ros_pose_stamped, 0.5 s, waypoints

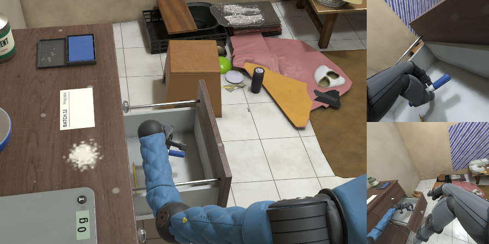R 511 -65 585, -10 78 -62, 99 2 -14, 96, tips 17 -13 122, 29 106 124, 6 107 125, -18 107 121. L 735 405 77, 0 1 -100, -94 34 1, 12, tips 17 -32 123, 25 -60 124, 6 -61 124, -13 -40 62. Camera -200 549 1248, 66 -14 -74, -17 -99 4
right_pose: {position: {x: 0.5112, y: -0.0650, z: 0.5855}, orientation: {x: -0.652, y: -0.621, z: -0.256, w: 0.352}}
right_gripper: {position: 0.0960}
right_thumb: {thumb_x: 0.0168, thumb_y: -0.0127, thumb_z: 0.1219}
right_index: {index_x: 0.0291, index_y: 0.1059, index_z: 0.1235}
right_middle: {middle_x: 0.0056, middle_y: 0.1070, middle_z: 0.1246}
right_ring: {ring_x: -0.0180, ring_y: 0.1068, ring_z: 0.1211}
left_pose: {position: {x: 0.7355, y: 0.4048, z: 0.0770}, orientation: {x: -0.574, y: 0.819, z: 0.004, w: 0.001}}
left_gripper: {position: 0.0117}
left_thumb: {thumb_x: 0.0170, thumb_y: -0.0322, thumb_z: 0.1232}
left_index: {index_x: 0.0247, index_y: -0.0604, index_z: 0.1242}
left_middle: {middle_x: 0.0056, middle_y: -0.0606, middle_z: 0.1243}
left_ring: {ring_x: -0.0132, ring_y: -0.0402, ring_z: 0.0621}

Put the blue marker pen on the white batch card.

right_pose: {position: {x: 0.5108, y: -0.0656, z: 0.5857}, orientation: {x: -0.651, y: -0.622, z: -0.256, w: 0.353}}
left_pose: {position: {x: 0.7529, y: 0.4000, z: 0.1546}, orientation: {x: -0.740, y: 0.664, z: -0.035, w: 0.104}}
left_gripper: {position: 0.0000}
left_thumb: {thumb_x: 0.0182, thumb_y: -0.0467, thumb_z: 0.1187}
left_index: {index_x: 0.0242, index_y: -0.0541, index_z: 0.1223}
left_middle: {middle_x: 0.0056, middle_y: -0.0535, middle_z: 0.1215}
left_ring: {ring_x: -0.0132, ring_y: -0.0412, ring_z: 0.0572}
